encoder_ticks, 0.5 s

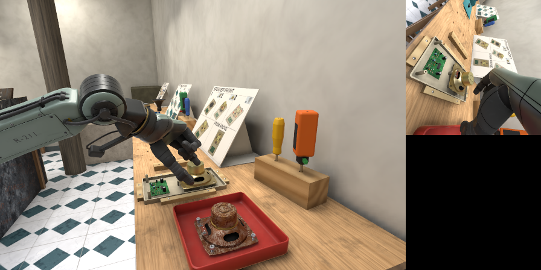R joints -14 -13 121 27 -61 -81, 491 184 92, 59 -4 -80, 17 98 7, 48, tips 19 12 147, 20 106 150, 8 53 90, -14 48 80. Torso joints 705. Base. Camera 514 -307 310, 1 97 -26, 100 -2 -4
1885,1895,3421,2358,1355,1132,48,19,12,147,20,106,150,8,53,90,-14,48,80,705,0,0,2048

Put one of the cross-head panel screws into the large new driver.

2061,1900,3345,2449,1338,1064,23,22,29,129,23,85,130,8,53,90,-13,48,80,705,0,0,2048
